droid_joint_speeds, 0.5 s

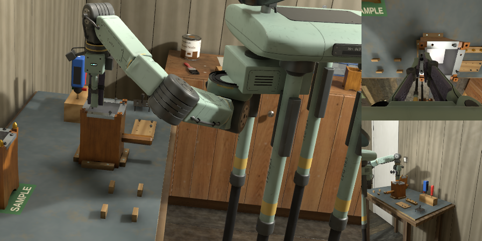R joints -53 109 62 112 60 107 -53, 608 -55 225, 0 0 -100, -26 -97 0, 8. Torso joints 618. Base. Camera 743 1423 816, -24 -89 -39, -97 21 10

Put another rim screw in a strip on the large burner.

[-0.01, -0.02, 0.02, 0.02, 0.02, -0.02, 0.00, 1.00, 0.000, 0.000, 0.000, 0.000]
